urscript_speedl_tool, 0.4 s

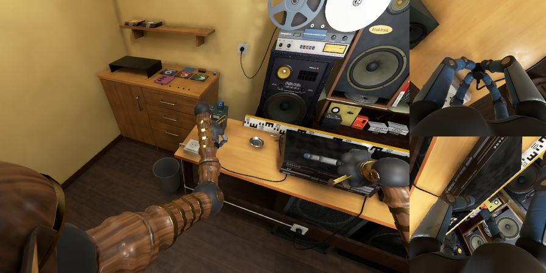R 572 597 491, 27 71 65, 30 -71 64, 27, tips 0 -23 179, 146 0 158, 0 24 179, -145 0 158. L 65 746 781, 27 95 17, 94 -23 -25, 28, tips 0 23 177, 21 0 177, 0 -24 177, -26 0 175. Camera 814, 0 66 75, 100 0 0

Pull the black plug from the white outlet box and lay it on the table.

speedl(in_tool([0.000, 0.000, 0.000, 0.00, 0.00, 0.00]), a=5) # right
rq_move(219) # right
set_thumb([0.000, 0.000, 0.000]) # right
set_index([0.000, 0.000, 0.000]) # right
set_middle([0.000, 0.000, 0.000]) # right
set_ring([0.000, 0.000, 0.000]) # right
speedl(in_tool([-0.013, 0.016, 0.070, -0.06, -0.02, 0.15]), a=5) # left
rq_move(238) # left
set_thumb([0.000, 0.000, 0.000]) # left
set_index([0.000, 0.000, 0.000]) # left
set_middle([0.000, 0.000, 0.000]) # left
set_ring([0.000, 0.000, 0.000]) # left
